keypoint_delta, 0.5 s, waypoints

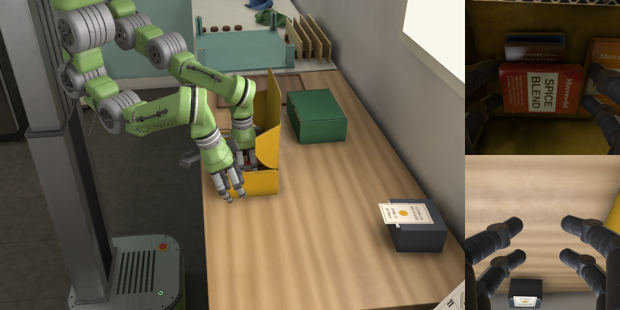R -19 711 937, 34 94 3, -9 0 100, 35, tips 18 -25 146, 18 26 147, -18 25 146, -18 -26 147. L 13 809 1164, 5 100 0, -11 0 99, 83, tips 18 49 147, 18 -50 146, -18 -50 147, -18 49 147. Base. Camera 1711, -2 55 84, 100 3 0

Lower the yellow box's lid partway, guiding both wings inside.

R543486502479508498465509505t500500500i500500500m500500500r500500499 L487438510499500504500500495t500500500i500500500m500500500r500500500 B500500500
